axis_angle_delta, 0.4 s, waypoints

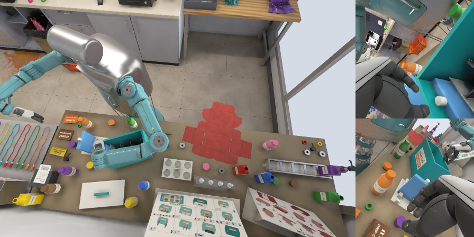R 501 -220 263, -1 1 -100, -38 93 1, 16, tips 15 31 124, 21 62 125, 4 62 125. L 403 232 250, 30 -18 -94, 49 87 -1, 16, tips 15 -25 124, 15 -70 126, 7 -43 74. Base. Camera 277 711 1205, -30 -24 -93, -60 80 -1

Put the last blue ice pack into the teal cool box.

right position: 0.0 0.0 0.0; gripper: 1.6; thumb: 0.0 0.0 -0.1; index: 0.0 0.0 0.0; middle: 0.0 0.0 0.0
left position: 2.0 -1.6 2.0; rotation: 0.01 0.00 1.00 18.0; gripper: 1.6; thumb: 0.0 0.0 0.0; index: 0.0 0.0 -0.1; middle: 0.0 -0.1 0.0
base: 0.0 0.0 0.0
